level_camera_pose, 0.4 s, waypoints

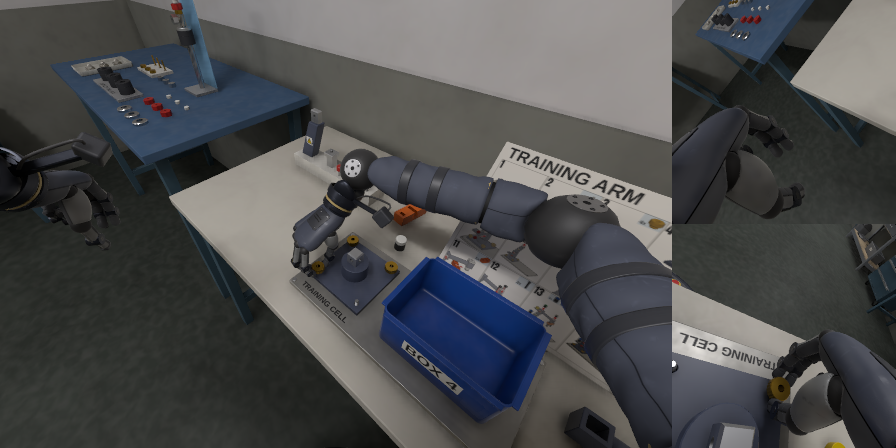R -37 480 367, 2 100 0, -88 2 -48, 20, tips 15 30 124, 24 65 125, 6 64 125, -10 40 59, -21 40 53. L -365 318 312, 0 100 0, 39 0 -92, 38, tips 15 -20 124, 24 -73 125, 6 -73 125, -10 -40 66, -22 -39 60. Base. Head 2 44. Camera 521, 0 70 72, 100 0 0
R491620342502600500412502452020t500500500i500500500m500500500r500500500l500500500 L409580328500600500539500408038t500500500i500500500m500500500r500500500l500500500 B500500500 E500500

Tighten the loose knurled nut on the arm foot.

R490620342500600500401500516005t501512497i499494499m499495499r500502497l500502498 Li500501500m500499500l500500499
